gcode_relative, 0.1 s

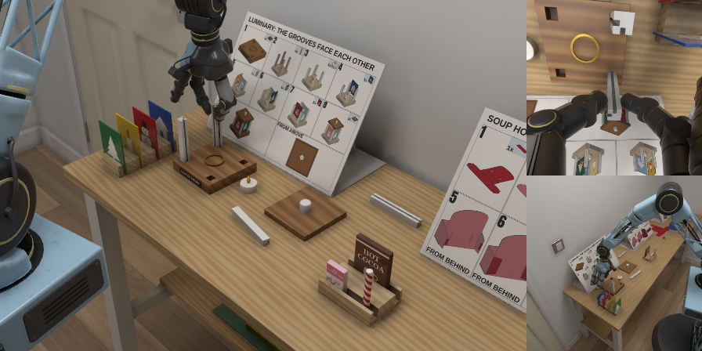R 731 119 127, 10 3 -99, 22 97 5, 15, tips 0 -20 175, 30 104 173, 0 18 177, -30 94 176. Camera -317 -746 875, 68 47 -57, 57 -82 -1

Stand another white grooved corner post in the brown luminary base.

G91 G1 X-0.6 Y-0.2 Z1.0 A0.0 B0.0 C0.0 S25.3
M100 (thumb) 0.0 -3.2 -0.2
M100 (index) 0.0 4.7 -3.4
M100 (middle) 0.0 3.4 -0.2
M100 (ring) 0.0 7.1 -4.1
